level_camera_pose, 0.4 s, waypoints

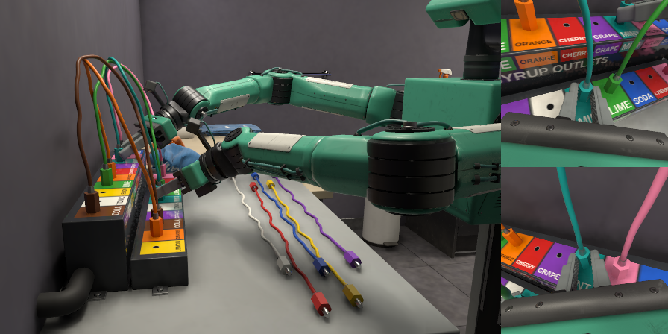R -293 200 968, -69 48 -54, -61 0 79, 19. L -186 264 878, -84 47 27, 31 0 95, 19. Base. Camera 335, 0 23 97, 100 0 0
R427550492431548446439500579019 L454566470416547527531500595019 B500500500

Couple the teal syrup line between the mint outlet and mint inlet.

R427550492430548446439499579034 L453566470416547527531500595033
